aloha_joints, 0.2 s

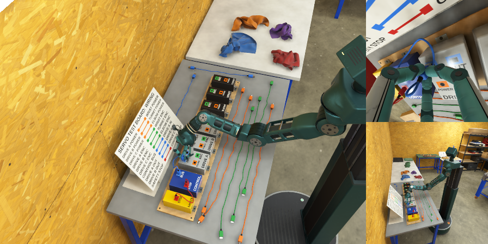R joints 21 43 58 44 -64 143, 671 -94 105, 16 32 -93, -94 -23 -24, 6, tips 0 -13 151, 5 3 148, -13 8 151. Torso joints 706. Base. Camera 558 840 1556, 7 -62 -78, -100 -5 -5
[0.361, 0.742, 1.005, 0.768, -1.116, 2.497, 0.04, 0.000, -0.013, 0.151, 0.005, 0.003, 0.148, -0.013, 0.008, 0.151, 0.706, 0.000, 0.000, 0.000]

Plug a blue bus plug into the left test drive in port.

[0.372, 0.728, 1.033, 0.769, -1.132, 2.499, 0.00, 0.000, 0.003, 0.143, -0.008, -0.004, 0.139, 0.009, -0.004, 0.137, 0.706, 0.000, 0.000, 0.000]
